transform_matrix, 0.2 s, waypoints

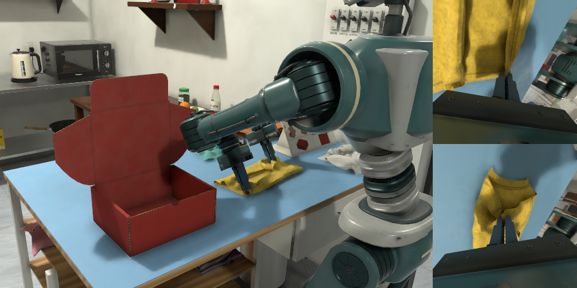R 486 -160 34, -53 -6 -85, -71 -51 48, 5. L 386 66 27, -55 -6 -83, -83 -12 55, 4. Base. Camera -428 869 570, 72 -60 -33, -63 -78 3
right matrix: 0.460 -0.712 -0.530 0.486 -0.857 -0.513 -0.056 -0.160 -0.232 0.480 -0.846 0.034; gripper: 0.005
left matrix: 0.135 -0.825 -0.548 0.386 -0.991 -0.121 -0.062 0.066 -0.016 0.552 -0.834 0.027; gripper: 0.004
base: 0.000 0.000 0.000

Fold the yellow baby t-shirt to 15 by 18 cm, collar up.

right matrix: 0.461 -0.712 -0.530 0.486 -0.857 -0.513 -0.056 -0.160 -0.232 0.480 -0.846 0.037; gripper: 0.015
left matrix: 0.142 -0.824 -0.548 0.386 -0.990 -0.127 -0.066 0.067 -0.015 0.551 -0.834 0.030; gripper: 0.014
